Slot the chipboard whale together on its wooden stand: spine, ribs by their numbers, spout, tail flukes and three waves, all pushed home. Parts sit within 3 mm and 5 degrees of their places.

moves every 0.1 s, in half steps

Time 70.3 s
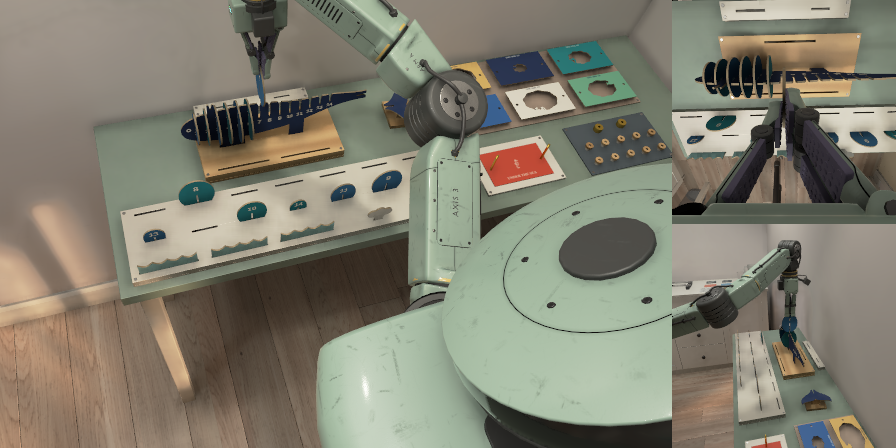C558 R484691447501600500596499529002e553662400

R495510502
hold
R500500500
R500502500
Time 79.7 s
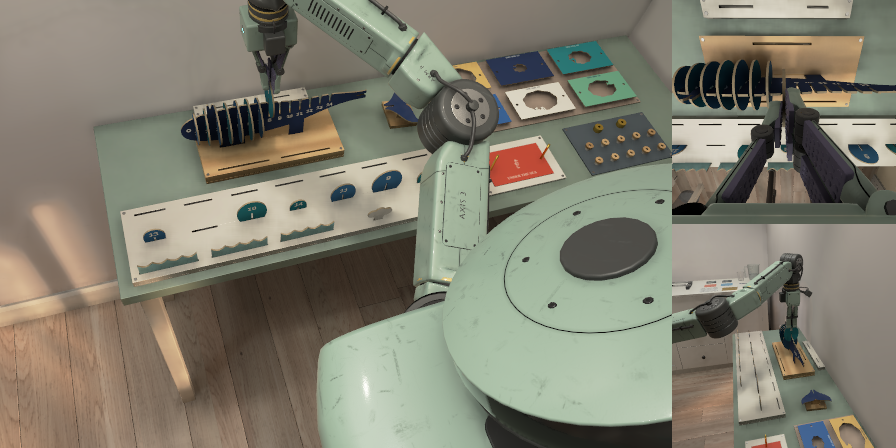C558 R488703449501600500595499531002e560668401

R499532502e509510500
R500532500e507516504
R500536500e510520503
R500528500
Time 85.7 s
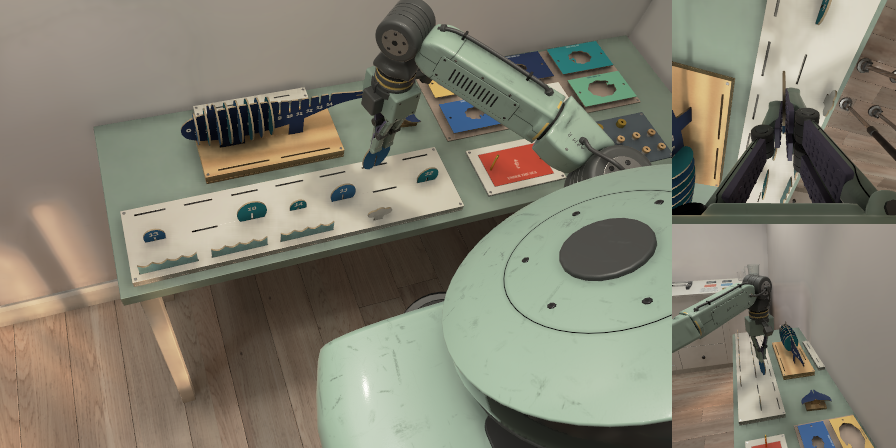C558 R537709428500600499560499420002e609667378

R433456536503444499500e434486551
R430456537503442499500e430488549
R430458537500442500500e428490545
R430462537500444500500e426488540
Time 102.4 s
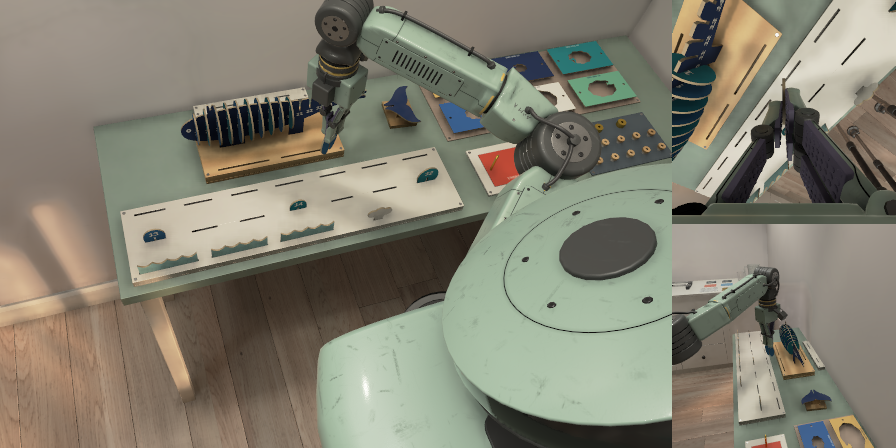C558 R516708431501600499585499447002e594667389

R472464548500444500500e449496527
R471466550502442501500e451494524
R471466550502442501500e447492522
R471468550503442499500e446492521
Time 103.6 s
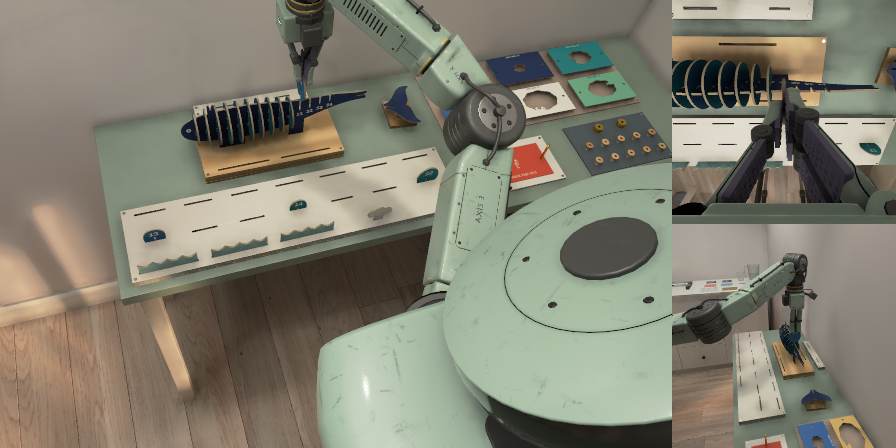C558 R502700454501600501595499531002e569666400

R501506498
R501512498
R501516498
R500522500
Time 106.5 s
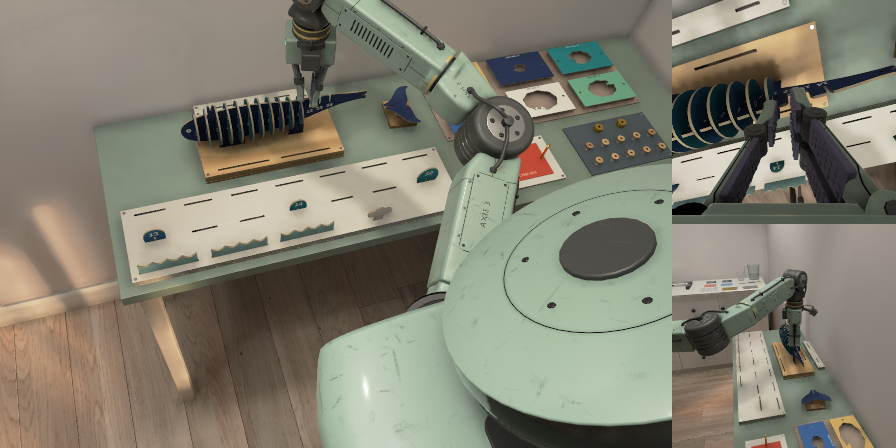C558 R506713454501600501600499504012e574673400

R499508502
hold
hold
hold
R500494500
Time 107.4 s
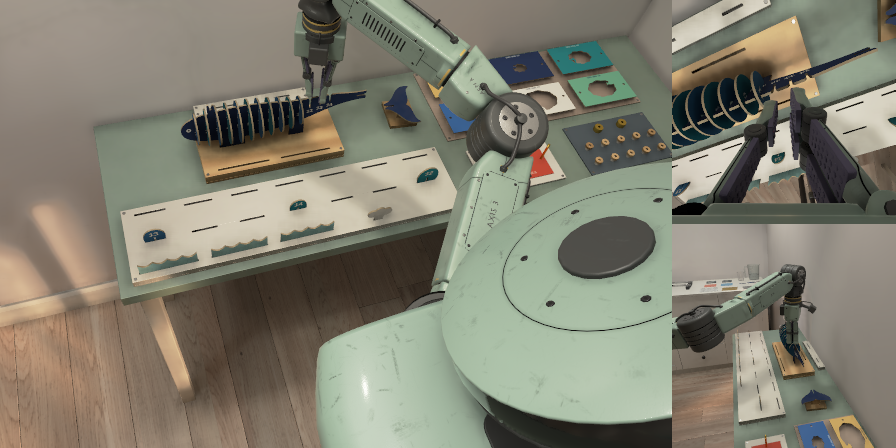C558 R512707452501600500599499489012e579666396

R601502459499556502500e600490449
R610520457499560502500e603502444
R607528458500560500500e596506440
R602534457498560499500e589510436
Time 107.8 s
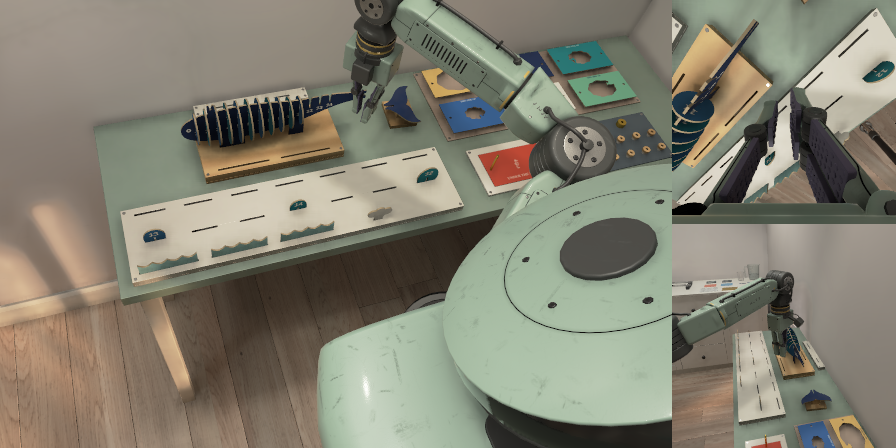C558 R534710443501600501586500448012e601665384

R602538457497560501500e584514432
R605542457499560502500e578512426
R601546459500560500500
R591550462498556499500
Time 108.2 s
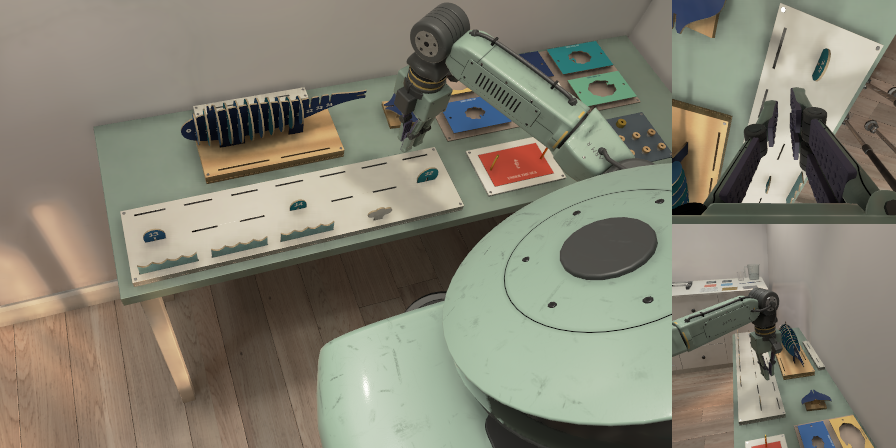C558 R553717435500600501560501420012e618668369

R578554469498550499500
R546552482500532500500e528518465
R517548493500516500500e511514488
R503528499
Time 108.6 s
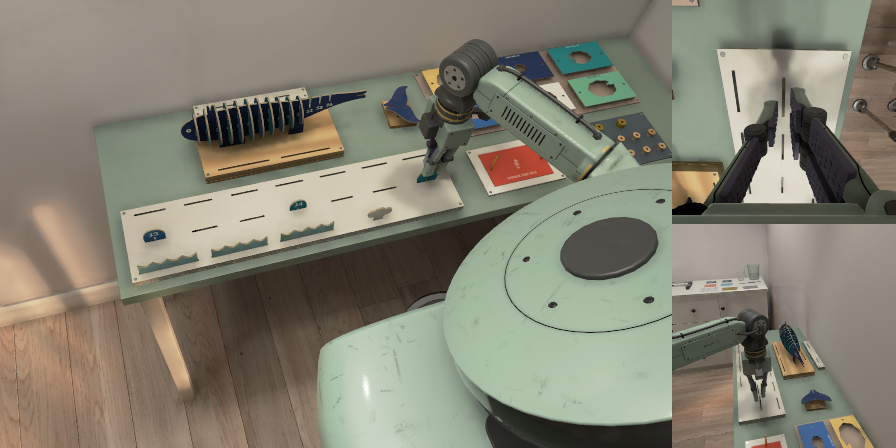C558 R567730429500600500532500405012e625673360

R500510500
hold
hold
R500500500500500500488
hold
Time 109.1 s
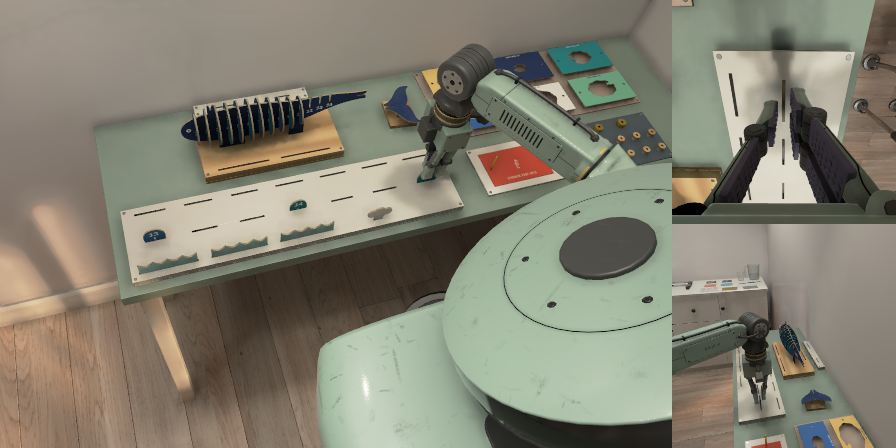C558 R567731429500600500531500405012e625673360

hold
hold
hold
hold
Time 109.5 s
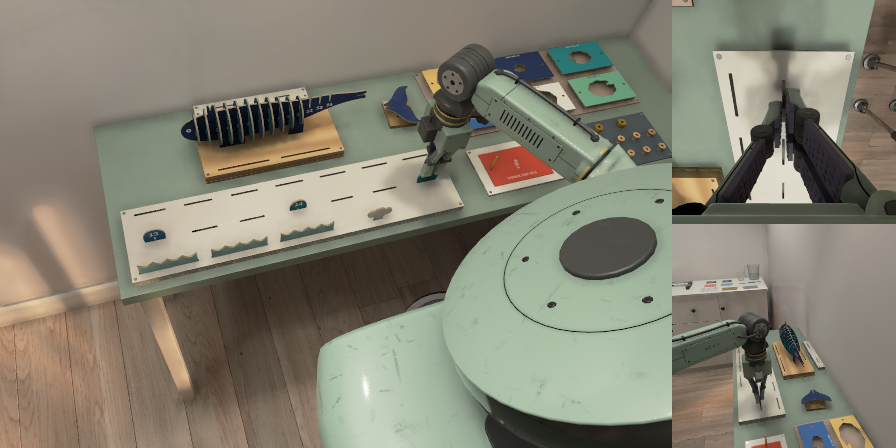C558 R567731429500600500531500405003e625673360

hold
hold
R500490500
R500472500
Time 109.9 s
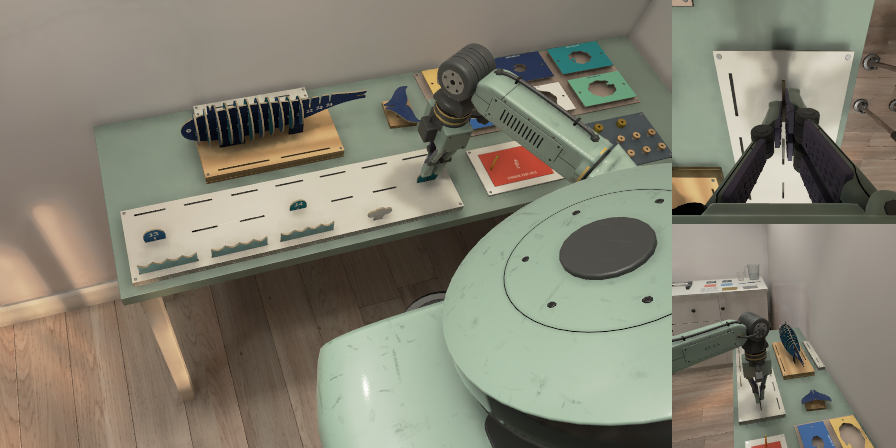C558 R567730429500600500531500405002e625673360

R491452504500492500500
R476438510500476500500e481474519
R458436518498460499500e467470537
R440444527498450499500e457478550
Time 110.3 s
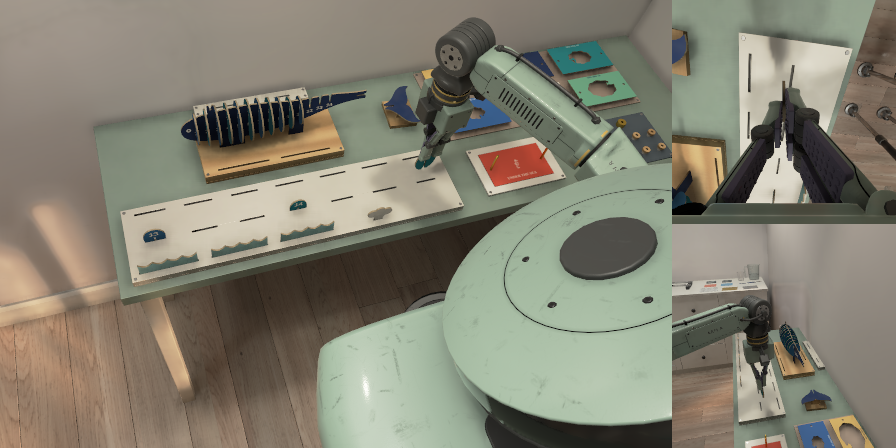C558 R562718432500600500547500412002e621668364

R428452532500444500500e450486559
R426456533500442500500e445488559
R422454535500442500500e439486558
R423458533500442500500e437488554
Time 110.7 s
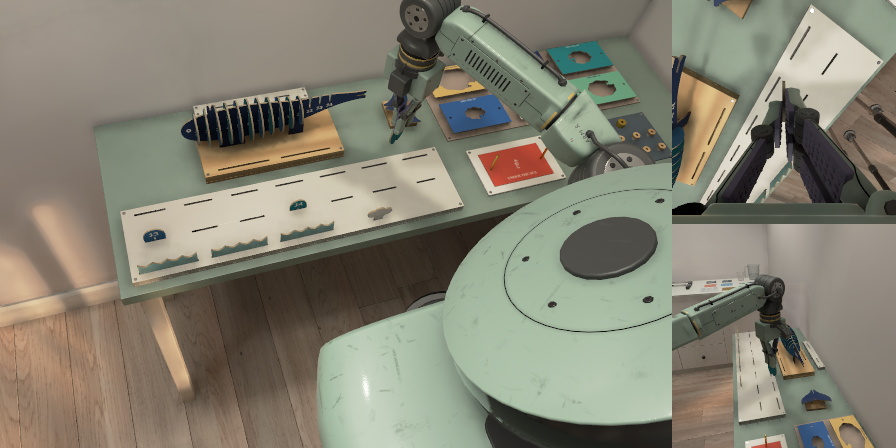C558 R546708439501600499579499439002e609665377

R422460535502442501500e433490553
R422464535502442501500e430490549
R419466536500442500500e425490546
R417470535501442498500
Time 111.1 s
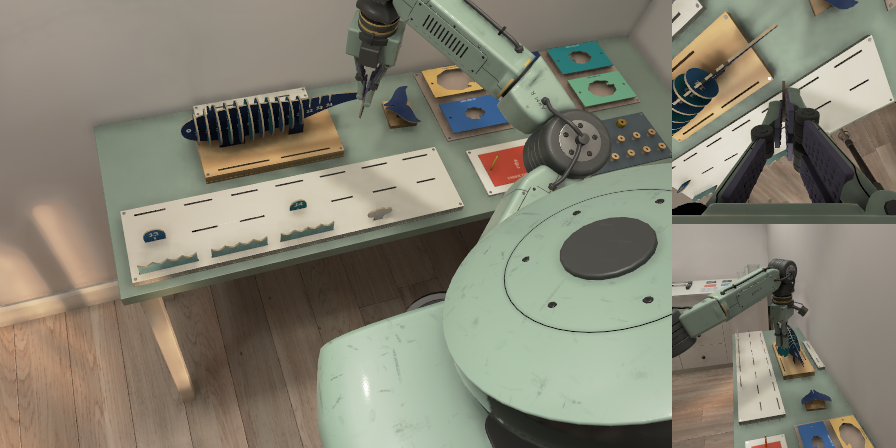C558 R529700446501600499598499478002e593662388

R419478536503442499500
R416486539502442501500
R428504532502450501500e430504528
R446526523502458501500e453510520
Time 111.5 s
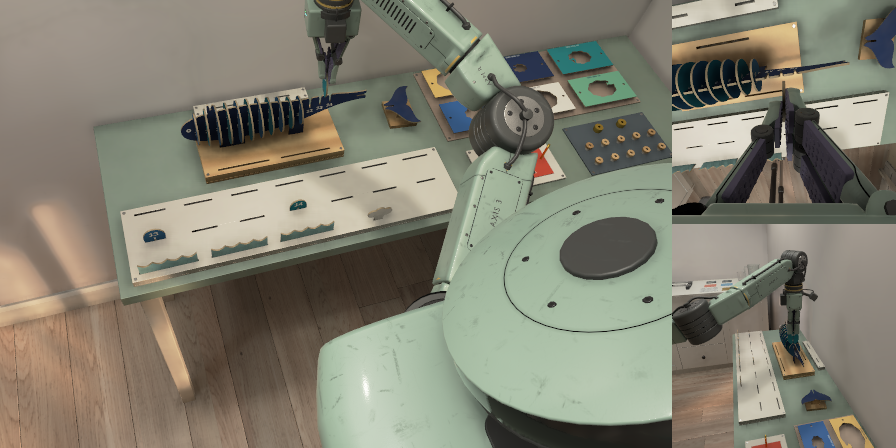C558 R512697454501600499598499519002e575663396

R472532514502472501500
R490518506
hold
hold
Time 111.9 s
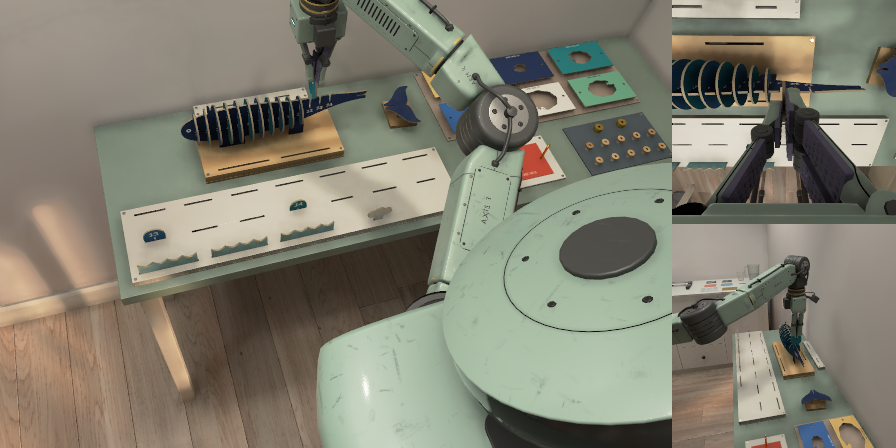C558 R508701455501600500595499532002e573665398

hold
R502506501
R501512503
R499520502
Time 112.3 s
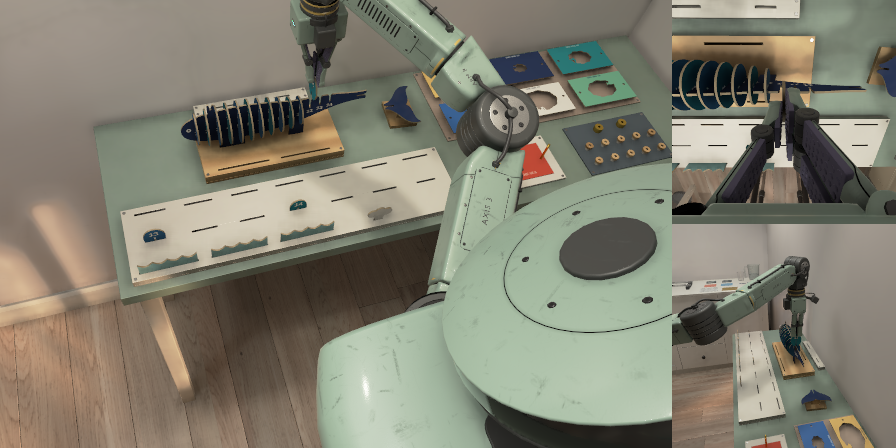C558 R508702456501600500595499531002e573665398

R496528500
R496534498
R496536498
R498536499
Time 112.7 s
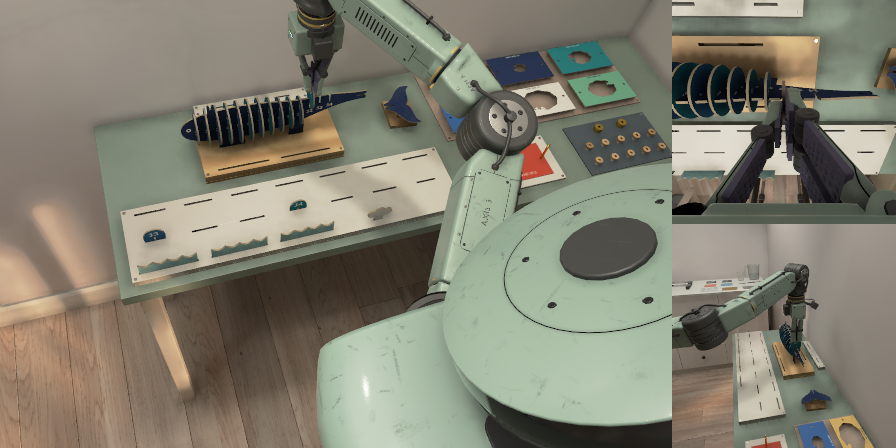C558 R507709455501600500595499531002e574669399

R500534500e506510501
R500522500
hold
hold
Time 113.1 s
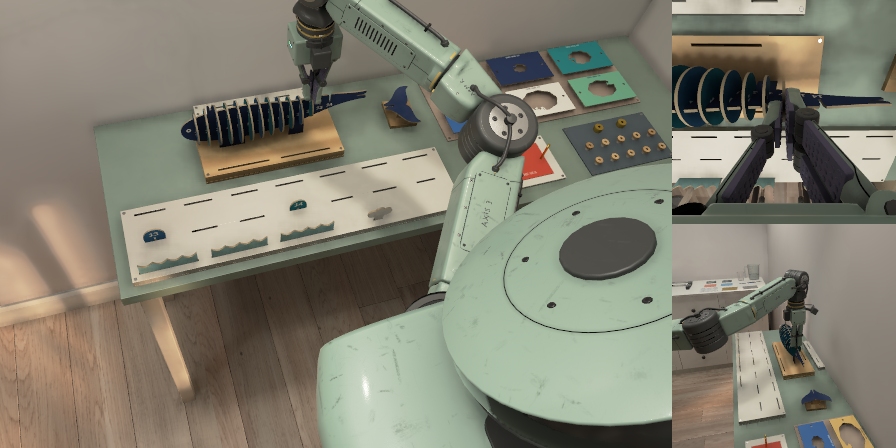C558 R507713455501600500595499531002e575671399

hold
R500500500500500500510
R500500500500500500506
hold
hold
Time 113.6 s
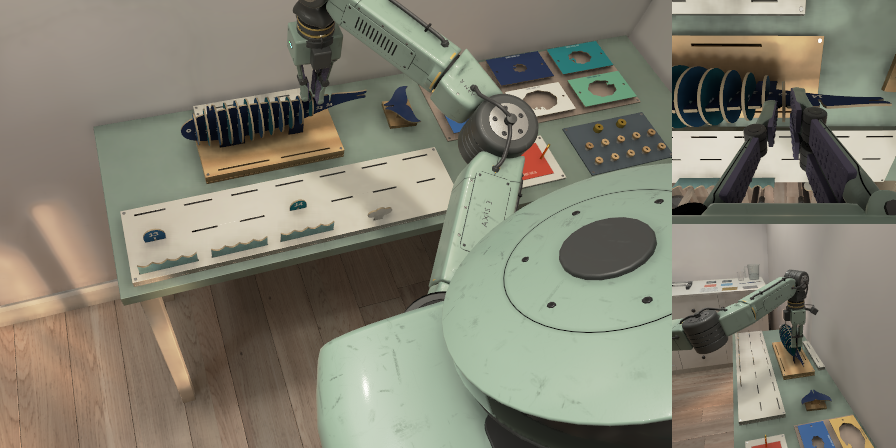C558 R507713455501600500595499531012e575671399

R499490502500508500500
R499470502500522500500
R506466501500534500500
R519482499500538500500
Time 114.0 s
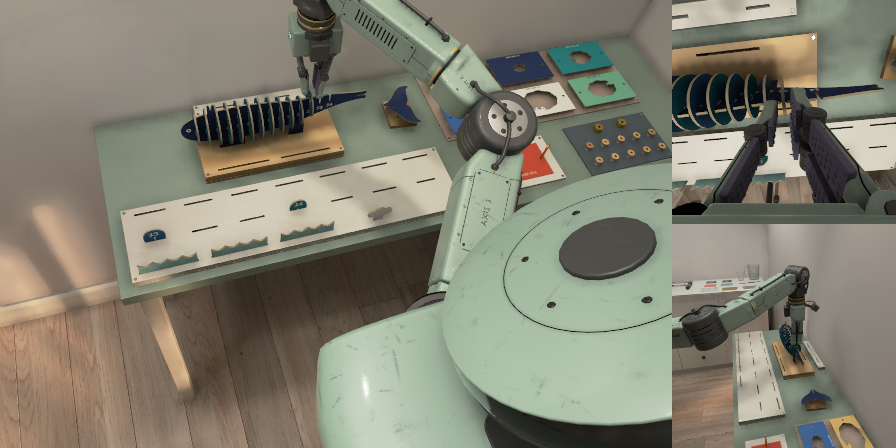C558 R507709456501600500598499518012e574668399

R521502502500530500500
R512512502500514500500
R503518499
R500524500e504504500
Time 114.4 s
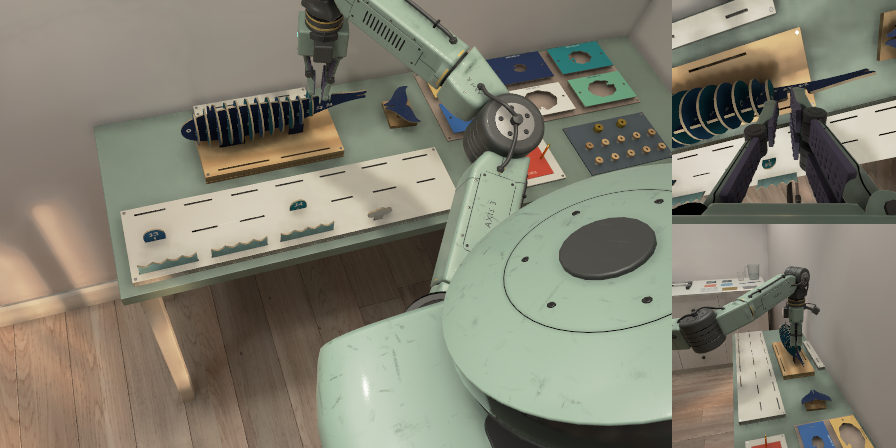C558 R510710456501600500600499504012e577670398

R500524500
R500518500
R499512502
hold
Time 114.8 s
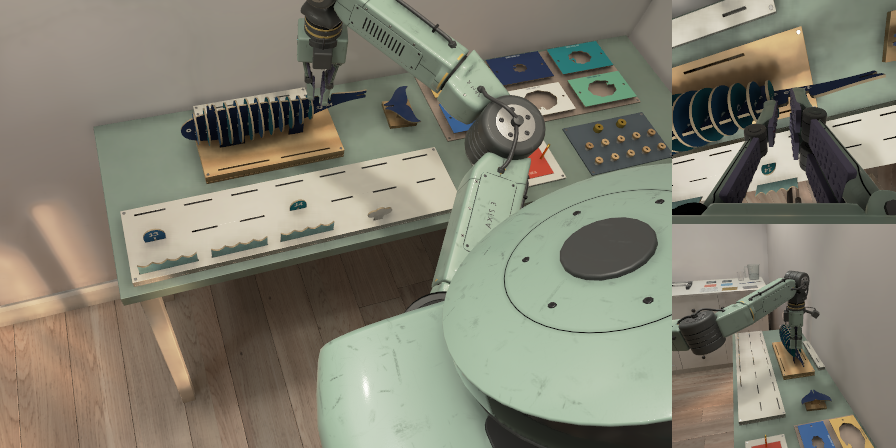C558 R510713456501600500600499504012e577670398

hold
hold
R500492500
R496476495498502499500
R479456480500514500500
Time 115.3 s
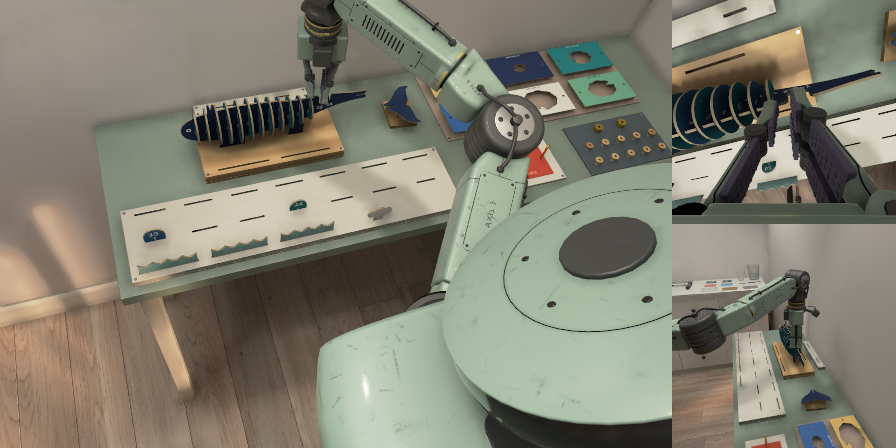C558 R510712456501600500600499504012e577669398

R458446459501528498500e483464493
R433458434501538498500e475462496
R415480418500542500500e473476499
R410502413499544502500e469486504
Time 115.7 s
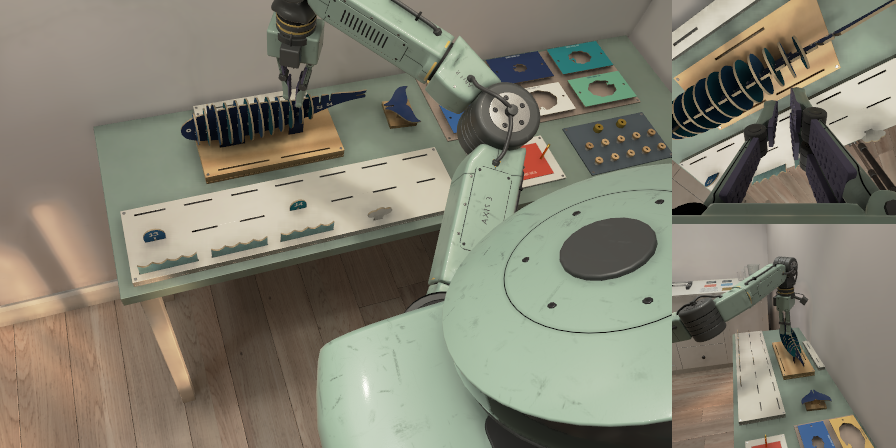C558 R497703443501600501598499478012e572663397

R410512410499544502500e463488505
R410520410500546500500e456488506
R409524412499546502500e449490506
R410528413499544502500e444494506
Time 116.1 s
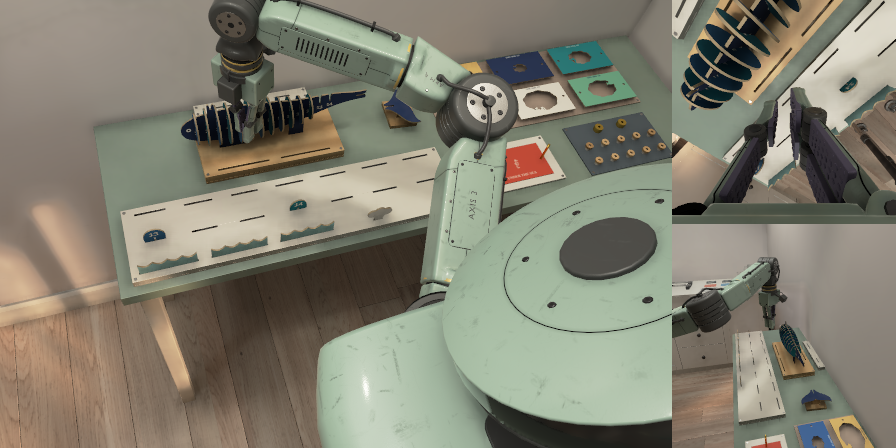C558 R477707424501600501585500447012e563660399

R412532414499544502500e441494504
R412534414499546502500e433494502
R412540414499546502500e425514508
R414544415499546502500e422530510
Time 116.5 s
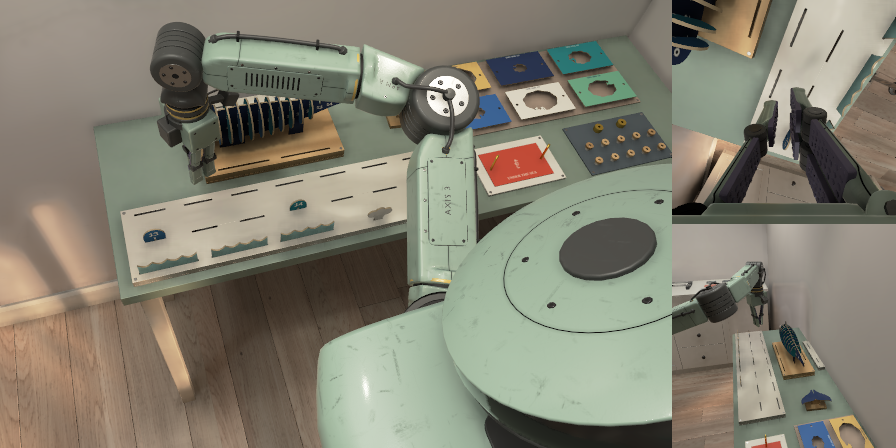C558 R461713407501600500566500425012e548660400

R418550417499544502500
R431554431500540500500
R442558444500536500500
R465558468499524502500e469518499
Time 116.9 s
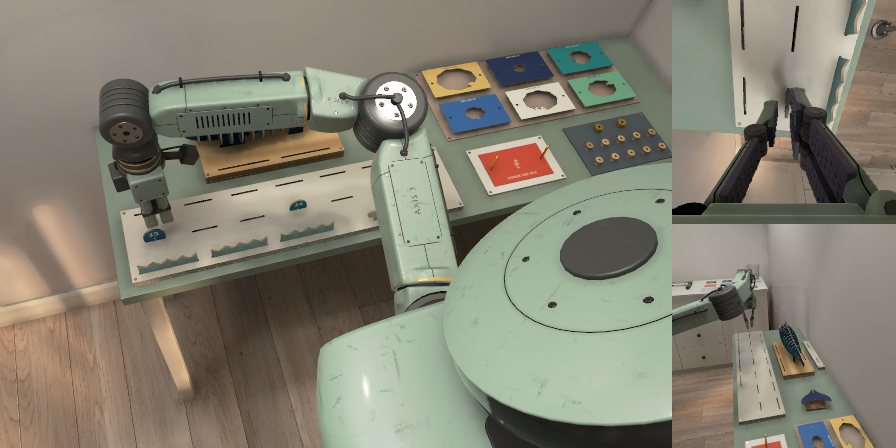C558 R444724391501600500540500408012e532665400

R488552489501512503500
R500530500
R500508500
hold
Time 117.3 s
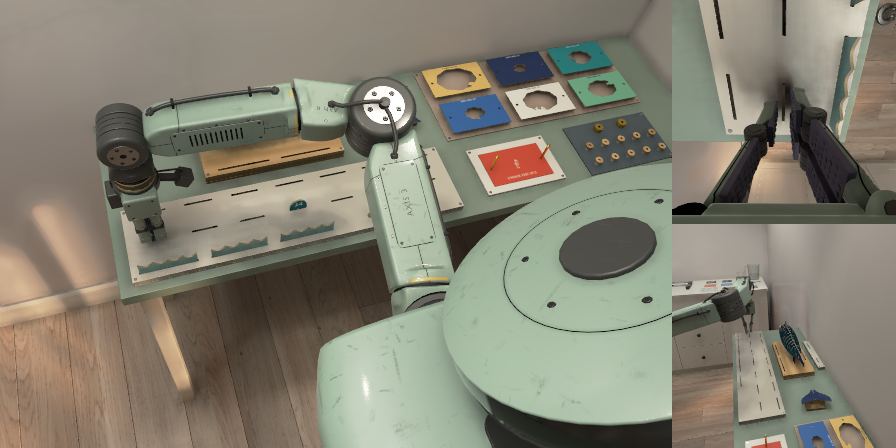C558 R441733388500600500532500405012e531668400

hold
R500500500500500500488
R500500500
hold
hold
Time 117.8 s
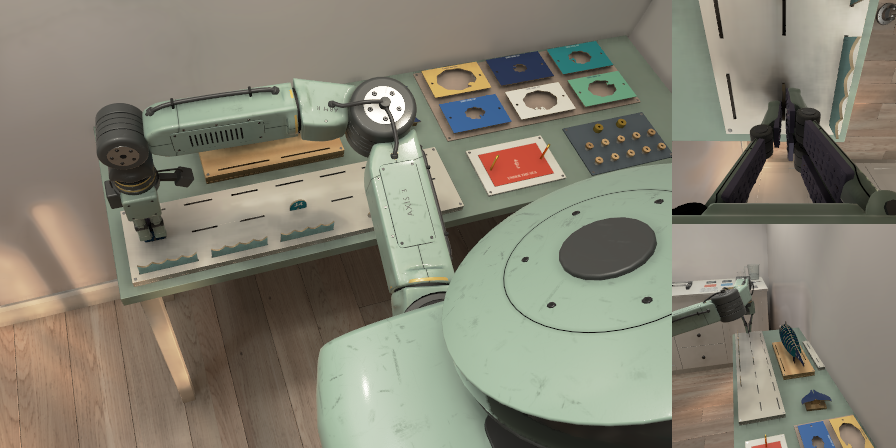C558 R441733388500600500532500405003e531668400

hold
hold
hold
hold
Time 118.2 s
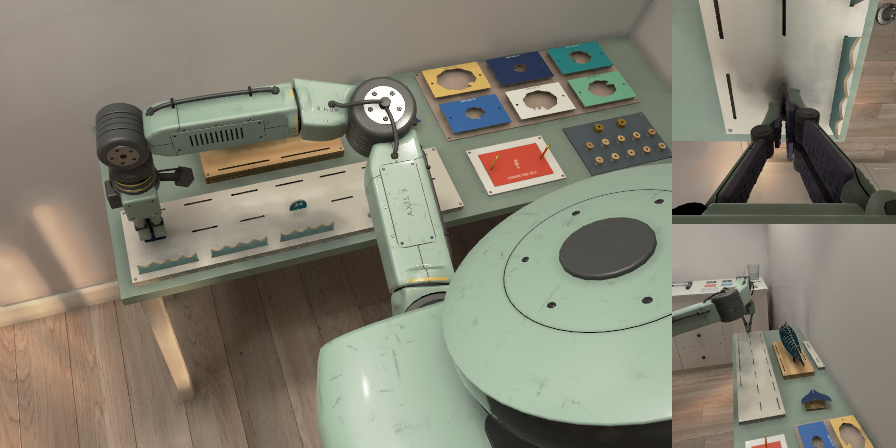C558 R441733388500600500532500405003e531668400

R500496500
R500480500
R503462504500498500500
R516444517500488500500e520476497
